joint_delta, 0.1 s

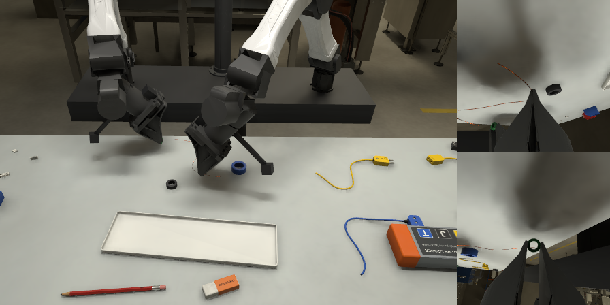R joints 11 10 135 37 47 -95, 290 -170 27, -15 67 -73, -97 -26 -3, 15. L joints 37 40 88 28 58 -67, 426 -49 31, -5 -63 -77, 94 -30 18, 0. Camera 1059 -18 573, -79 3 -61, 2 100 2

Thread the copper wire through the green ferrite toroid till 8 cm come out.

R500500500500500500497
